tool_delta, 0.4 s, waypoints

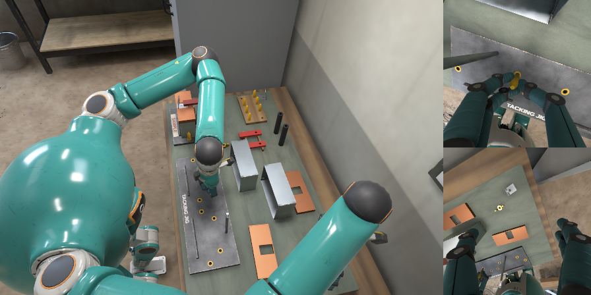R 241 656 218, 0 100 0, -17 0 -99, 126, tips 0 -75 146, 12 74 147, -12 74 147. L -36 796 461, -5 99 14, 43 15 -89, 0, tips 0 8 145, 12 -13 148, -12 -2 144. Base. Camera 854, 1 79 61, 100 -1 0

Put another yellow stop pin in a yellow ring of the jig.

R500500501 L500501511t500491496i500515494m500502500 B500500500
